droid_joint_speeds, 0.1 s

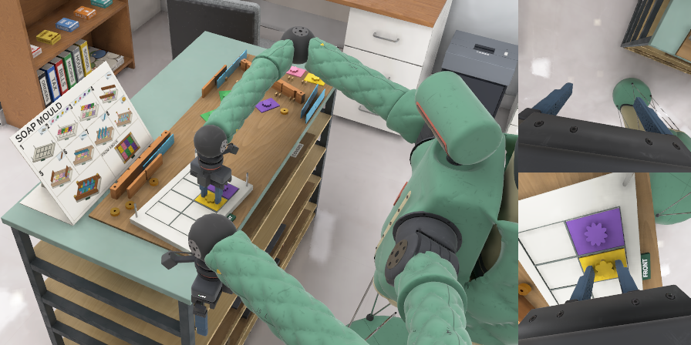R joints 97 28 -97 111 -85 85 6, 669 28 49, 0 0 -100, -97 22 0, 38. L joints 24 116 -8 128 119 -88 31, 467 509 263, 0 0 -100, 0 -100 0, 110. Torso joints 515. Base. Camera 202 1159 1289, 20 -70 -68, -95 -32 5

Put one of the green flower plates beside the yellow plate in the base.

[0.09, 0.01, 0.09, -0.02, 0.12, 0.09, -0.03, 0.65, 0.00, 0.00, 0.00, 0.00, 0.00, 0.00, 0.00, 0.00, 0.000, 0.000, 0.000, 0.00]
